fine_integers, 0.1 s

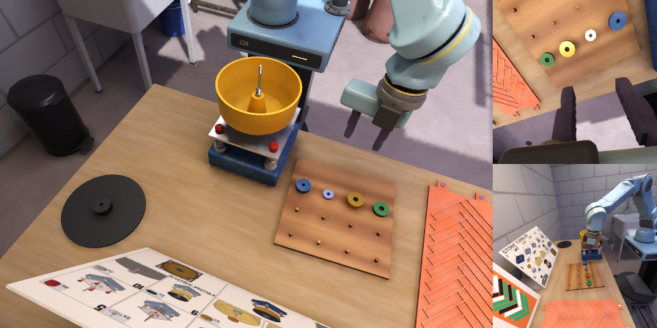R 603 360 181, 14 -1 -99, -21 -98 -2, 40. Base. Camera 1016 275 605, -55 -19 -82, -37 93 3
60321,35970,18117,-31085,3351,-2266,4035,0,0,0

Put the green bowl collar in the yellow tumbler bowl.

61242,40277,13835,-31168,3364,-2649,4035,4,-6,0
